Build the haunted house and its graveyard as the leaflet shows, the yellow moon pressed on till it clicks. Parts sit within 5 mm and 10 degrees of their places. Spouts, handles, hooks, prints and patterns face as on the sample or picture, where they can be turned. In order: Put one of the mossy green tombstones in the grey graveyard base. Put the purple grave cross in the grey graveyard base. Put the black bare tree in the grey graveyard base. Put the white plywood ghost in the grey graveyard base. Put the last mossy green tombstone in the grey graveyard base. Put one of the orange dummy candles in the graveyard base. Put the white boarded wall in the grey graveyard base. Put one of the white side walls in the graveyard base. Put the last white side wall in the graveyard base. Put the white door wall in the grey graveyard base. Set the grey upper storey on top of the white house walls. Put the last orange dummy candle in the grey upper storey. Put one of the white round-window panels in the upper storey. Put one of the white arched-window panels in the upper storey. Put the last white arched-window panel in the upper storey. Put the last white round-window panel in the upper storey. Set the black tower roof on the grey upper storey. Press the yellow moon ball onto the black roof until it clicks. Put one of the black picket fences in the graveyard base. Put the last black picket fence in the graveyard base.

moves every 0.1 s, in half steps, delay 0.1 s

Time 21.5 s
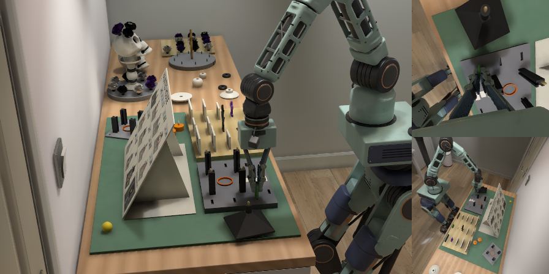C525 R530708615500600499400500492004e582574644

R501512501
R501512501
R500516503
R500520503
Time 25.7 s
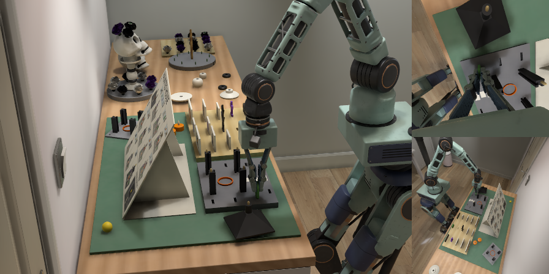C525 R530708615500600499400499491004e582573644

R501514501
R500514503
R500518503
R500524503
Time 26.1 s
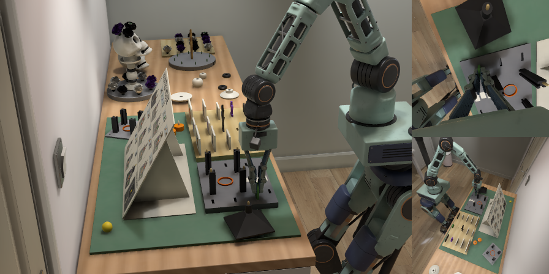C525 R530709615500600499400499491004e582574643

R499502499
R500502500
hold
hold
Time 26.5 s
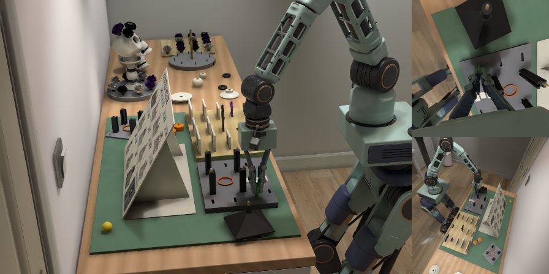C525 R530709615500600499400500491004e582574644

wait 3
R501506501
R501508501
R501512501
R500516503
R500522503
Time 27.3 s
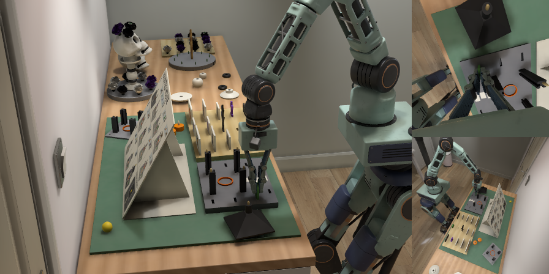C525 R530709615500600499400499491004e582574643

R500526503
R501528501
R499502499
R500502500
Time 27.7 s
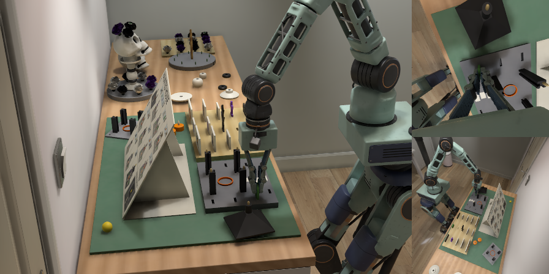C525 R530709615500600499400500491004e582574644

hold
hold
hold
hold
R500502500500500500512
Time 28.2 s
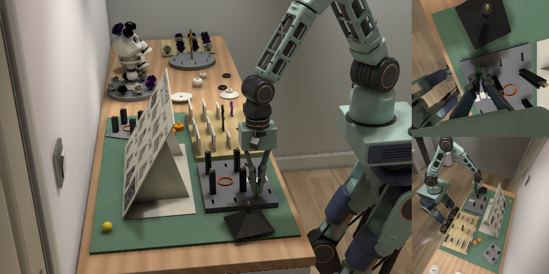C525 R530709615500600499400500491004e582574644

R501502501
hold
hold
hold
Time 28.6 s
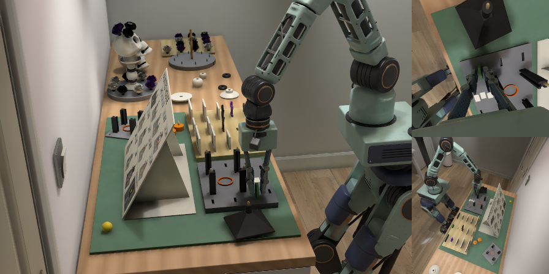C525 R530709615500600499400500491018e582574644

R500490500
R500476500
R501460504
R503448508
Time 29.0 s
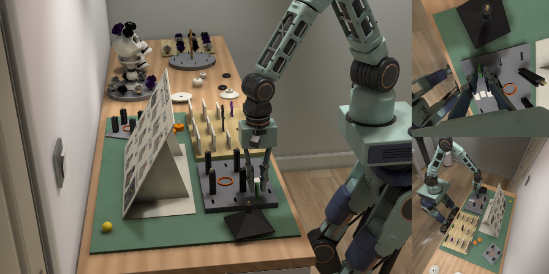C525 R530704615500600499400500491018e585572646

R513448532
R527458562
R534468586500498500500
R533474596
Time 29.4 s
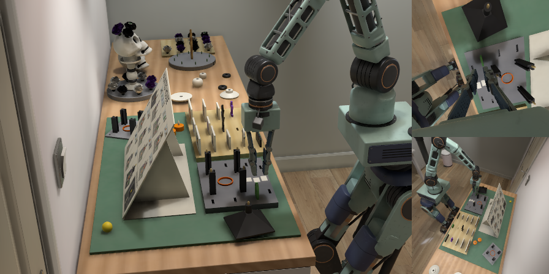C525 R534695624499600498400499491018e595565655

R530480598
R529484600
R526486603504500499500
R523488606504500499504
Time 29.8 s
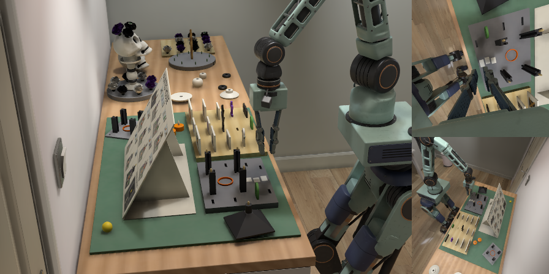C525 R541691646499600498400499490018e605561666

R518492606
R512492606501498499500
R506494606
R502494607
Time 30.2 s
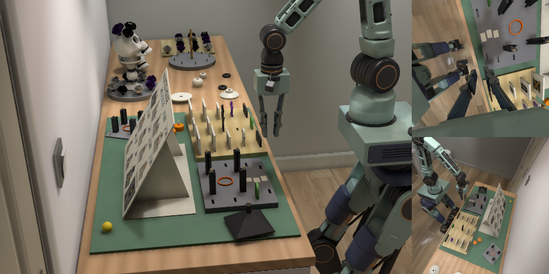C525 R545689672499600498401499489022e611560672

R498496606
R494496608504500499500
R488498608
R482500608
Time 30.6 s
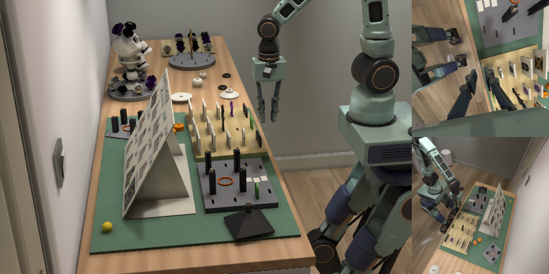C525 R544688694500600499401500489022e608561674

R478502607
R475502604
R471502602
R465504603503498500500
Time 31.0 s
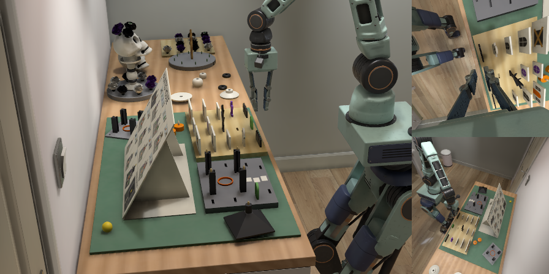C525 R540688714500600499401500489022e594564677

R462506600
R458506598
R455508596
R451512591
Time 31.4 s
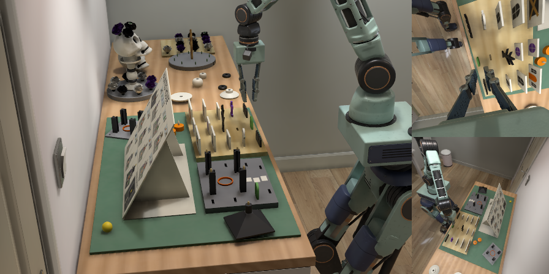C525 R530689739501600499401500488022e579571685

R449516587
R452520579
R466522556
R481520531
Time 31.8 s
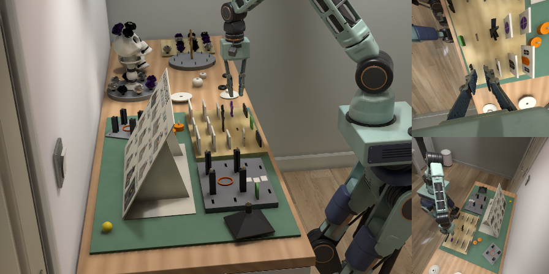C525 R521693754501600499401501489022e567581695

R490512513
hold
hold
hold
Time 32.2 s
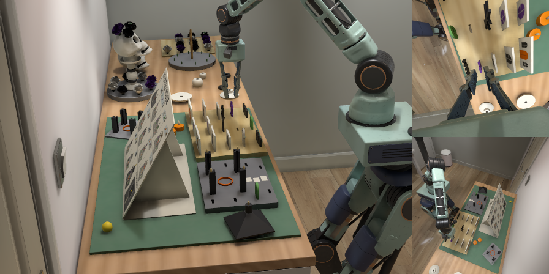C525 R520695757500600499401500489022e566582696

R501510499
R501522499
R503538497501500501500
R503548497
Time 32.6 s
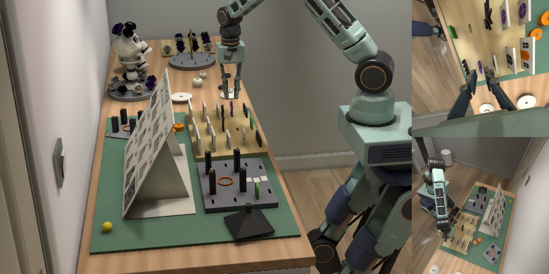C525 R520698757500600500401500489022e565584696

R501542499
R499528501500500500478
R500516500
R500506500
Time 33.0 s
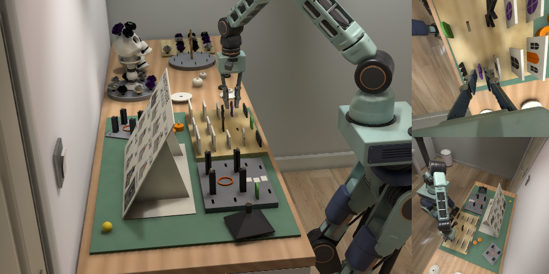C525 R520707756500600500401500489015e562586698

hold
hold
hold
hold
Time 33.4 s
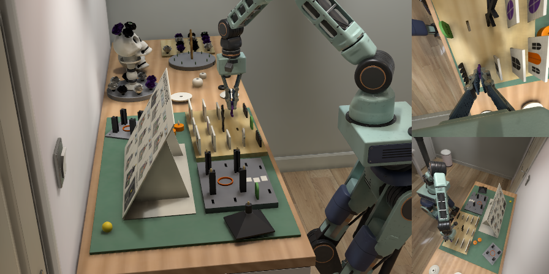C525 R520707756500600500401500489005e563586698

R500488500
R500474497
R500460492
R500454480
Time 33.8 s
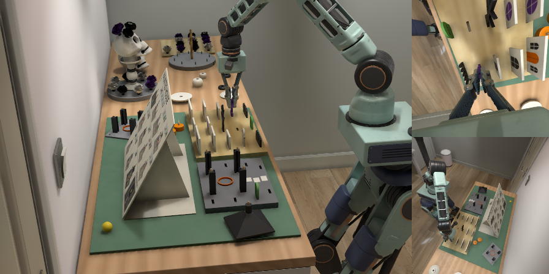C525 R520702756499600500401499489004e565584696

R499454455
R499454426
R497454408
R498456404
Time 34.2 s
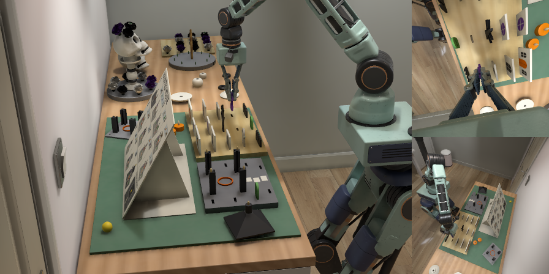C525 R520693744499600501401499489004e572576686

R497460402499502499500
R497464400
R497468400
R497468397
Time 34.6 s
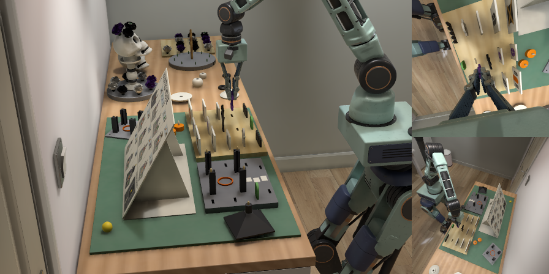C525 R519683720500600501401500489004e581569676

R498470398
R498474395
R497476397
R497478397
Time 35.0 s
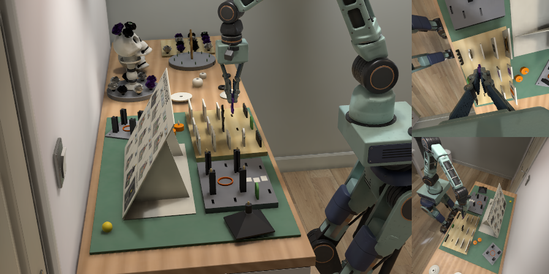C525 R518678701500600501401500489004e590565670

R498480395
R496482394
R496484394500502500500
R496488394
